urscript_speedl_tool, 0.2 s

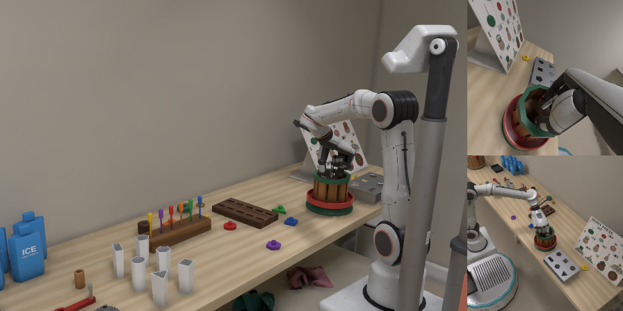R 391 598 1734, 0 100 9, 86 -5 52, 29, tips 20 32 176, 21 101 178, 9 64 89, -14 61 80, -31 59 72. Base. Camera 734, 1 29 96, 100 -2 0

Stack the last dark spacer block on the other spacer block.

speedl(in_tool([0.005, 0.005, -0.076, 0.00, 0.00, 0.00]), a=5)
rq_move(200)
set_thumb([0.000, 0.000, 0.000])
set_index([0.000, 0.000, 0.000])
set_middle([0.000, -0.005, 0.018])
set_ring([0.000, 0.002, 0.012])
set_little([0.001, -0.007, 0.010])
set_base([0.000, 0.000, 0.00])
